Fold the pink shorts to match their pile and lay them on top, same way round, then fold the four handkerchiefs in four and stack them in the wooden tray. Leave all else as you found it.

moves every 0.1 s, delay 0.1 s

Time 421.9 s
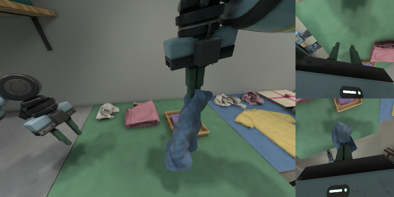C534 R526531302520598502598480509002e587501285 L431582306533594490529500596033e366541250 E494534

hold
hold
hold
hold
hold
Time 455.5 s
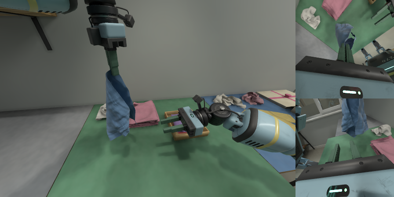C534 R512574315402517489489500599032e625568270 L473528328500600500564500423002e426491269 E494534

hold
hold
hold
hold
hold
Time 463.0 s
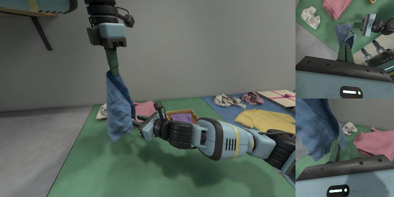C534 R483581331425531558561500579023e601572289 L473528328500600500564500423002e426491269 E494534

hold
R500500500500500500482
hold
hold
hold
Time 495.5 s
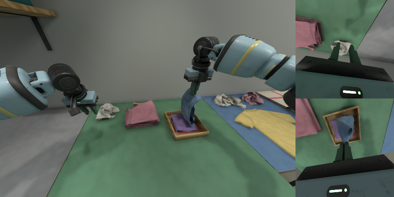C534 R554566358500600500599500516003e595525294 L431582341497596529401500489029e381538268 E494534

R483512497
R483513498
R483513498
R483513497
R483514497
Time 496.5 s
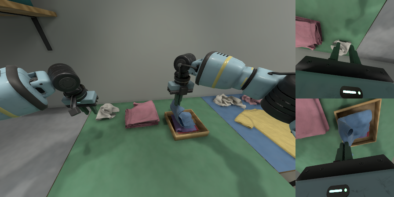C534 R536581355500600500599500516003e588532298 L431582341497596529401500489029e381538268 E494534

R490509498
R492507499
R496504500
hold
hold
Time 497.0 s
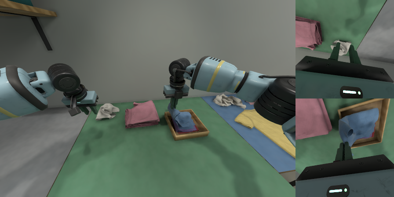C534 R531585354499600500599501516003e585534299 L431582341497596529401500489029e381538268 E494534

hold
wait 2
R505499501
R510499502
R515499503
R518500504
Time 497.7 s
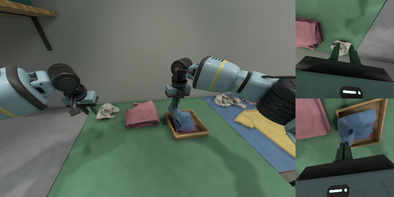C534 R534585355499600500599501516003e587534298 L431582341497596529401500489029e381538268 E494534

R521503505
R521507504e512499497
R521510504e511500496
R521511504e511504496
R520513504e510507497
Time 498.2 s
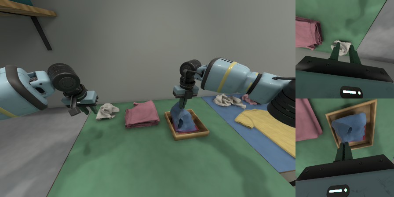C534 R545588358499600500599501516003e593534296 L431581341497596529401500489029e381538268 E494534

R519514504
R518517503
R516515504
R515518503
R515519503
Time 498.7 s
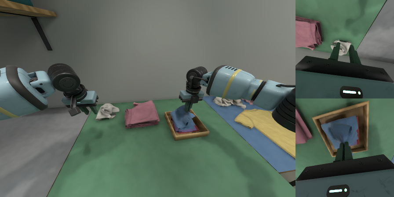C534 R555596360499600500599501516003e597538295 L431582341497596529401500489029e381538268 E494534

R514519503
R512519502
R509519502
R506518501
R504515501
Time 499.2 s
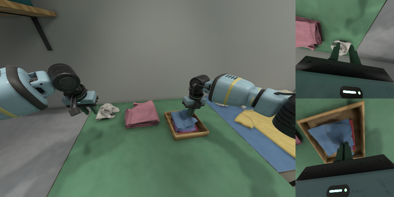C534 R562606361499600500599501516003e600544294 L431582341497596529401500489029e381538268 E494534

R503511500
R501506500
hold
hold
R500500500
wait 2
R500503500
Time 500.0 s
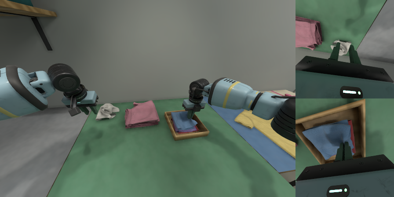C534 R562610361500600500599500516003e600546294 L431582341497596529401500489029e381538268 E494534

R500506500500500500510
R502505500500500500507
R503502500500500500512
R504500501
R505500501
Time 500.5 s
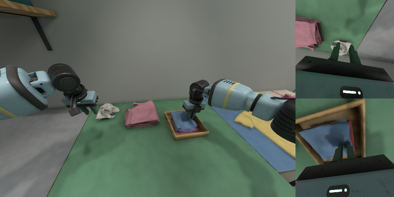C534 R563612361500600500599500516013e600547294 L431582341497596529401500489029e381538268 E494534

R504499500
R502497500
R501492500
R501487500
R500480500
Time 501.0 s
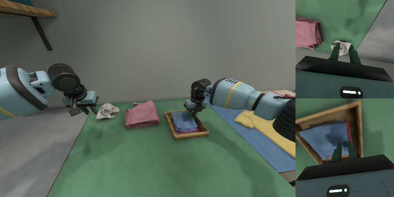C534 R565610362500600500599500516020e601546293 L431582341497596529401500489029e381538268 E494534

R500476501
R500483500
R500493500
hold
hold
R500499500 L501501502501497499500
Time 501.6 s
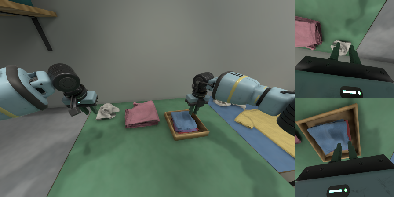C534 R565602362500600500599500516020e602542293 L431582341497596529401500489029e381538268 E494534

R500497500500499500500 L502501504501493499500
R500495500500498500500 L503502506502490499500
R500494499 L504503507502487498500
R499493499500498500500 L504504508502485497500
R499492499500498500500 L504504509503485497500e507499506
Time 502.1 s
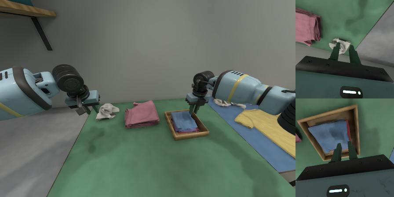C534 R565600361500600500598500518020e602542293 L433583343495595531403503475029e383539270 E494534

R499492498500498500500 L505505509503485497500
R499493497500498500500 L505505509502485498500
R498493497500498500500 L505505509502484498500
R498492497500498500500 L505506509503484497500
R498492496500498500500 L505506509503485497500
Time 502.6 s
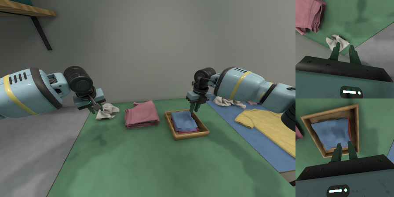C534 R564596360500600500598500522020e602540292 L435585348490594532415509448029e387539274 E494534

R498492496500498500500 L505506510503485497500
R498493496499498500500 L505506510503484497500
R497493496500498501500 L505506510503484498500
R495492495501495503500 L506506509503485498500e513499508
R495492494501493506500 L506507510503486498500
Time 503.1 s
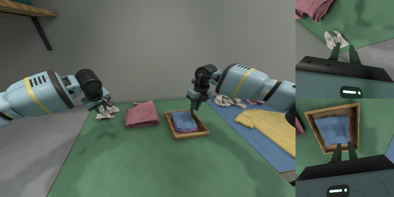C534 R563592358499600500597501525020e604538291 L438588353485593534435516426029e393542278 E494534

R493492493501491509500 L507507512504486498500
R490493491502489510500 L507510512504486498500
R488490489503488511500 L508509513504487498500
R486490487502488511500 L508510513504487498500
R485490486502489511500 L508511514504486499500
